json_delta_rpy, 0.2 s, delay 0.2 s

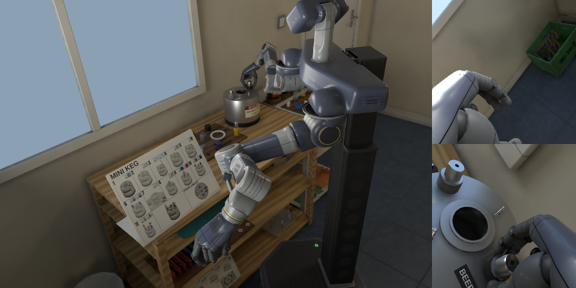R 192 -785 193, 0 0 -100, 96 -28 0, 32, tips 14 20 124, 24 67 126, 6 67 126, -10 40 66, -21 39 59. L 445 501 258, 0 0 -100, -95 -33 0, 45, tips 15 -17 124, 24 -76 126, 7 -77 125, -10 -40 66, -21 -39 60. Base. Camera 406 1125 979, 1 -85 -52, -100 4 -8

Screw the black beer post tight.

{"right": {"position": {"x": -0.1, "y": -0.3, "z": 0.4}, "rotation": {"roll": 0.1, "pitch": 0.1, "yaw": -18.2}, "grip": 0.15, "thumb": {"thumb_x": 0.1, "thumb_y": 2.7, "thumb_z": -0.1}, "index": {"index_x": -0.2, "index_y": -1.7, "index_z": -0.2}, "middle": {"middle_x": 0.1, "middle_y": -3.0, "middle_z": -0.7}, "ring": {"ring_x": 0.0, "ring_y": 0.0, "ring_z": -1.1}, "little": {"little_x": 1.0, "little_y": 0.0, "little_z": -1.0}}}
